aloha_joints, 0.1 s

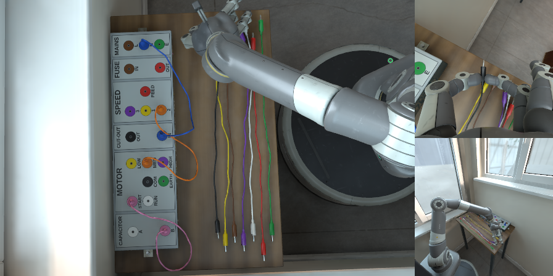R joints -27 29 -72 111 -17 48 128, 433 -400 57, -11 -56 -82, -99 -1 14, 4, tips 0 -16 158, 30 104 172, 0 11 160, -30 101 173. Torso joints 507. Base. Camera 614 12 1373, -4 -11 -99, -90 43 -1
[-0.466, 0.511, -1.258, 1.944, -0.290, 0.836, 2.240, 0.03, 0.000, -0.016, 0.158, 0.030, 0.104, 0.172, 0.000, 0.011, 0.160, -0.030, 0.101, 0.173, 0.507, 0.000, 0.000, 0.000]

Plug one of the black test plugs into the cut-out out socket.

[-0.467, 0.511, -1.258, 1.944, -0.290, 0.835, 2.241, 0.00, 0.000, -0.011, 0.154, 0.030, 0.098, 0.176, 0.000, 0.003, 0.156, -0.030, 0.098, 0.175, 0.507, 0.000, 0.000, 0.000]
